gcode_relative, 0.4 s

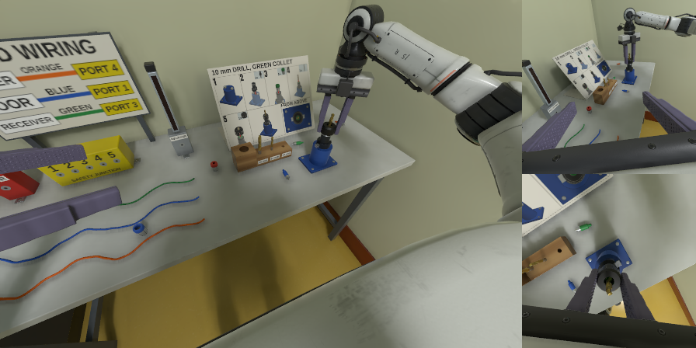R 518 -413 150, 0 0 -100, -59 -80 0, 43. L 386 135 289, 45 -82 -35, -87 -49 3, 128. Camera 143 -29 470, 62 -25 -74, -37 -93 0

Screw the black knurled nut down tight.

T1 G91 G1 X-0.8 Y0.5 Z-0.1 A0.2 B0.4 C-47.2 S32.7
